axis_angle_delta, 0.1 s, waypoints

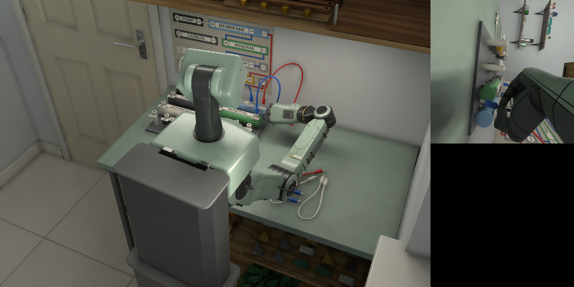R 781 184 91, 63 60 -50, -60 78 18, 0, tips 23 46 129, 26 62 130, 8 53 77, -13 50 68. Base. Camera -626 -442 1249, 64 42 -65, 51 -86 -4

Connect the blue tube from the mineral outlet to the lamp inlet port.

position: -0.8 -0.4 1.4; rotation: 0.75 -0.66 -0.06 0.5; gripper: 0.0; thumb: 0.3 2.5 -1.7; index: 0.4 -2.2 -1.7; middle: 0.0 0.1 -0.1; ring: 0.0 0.1 -0.1
base: 0.0 0.0 0.0
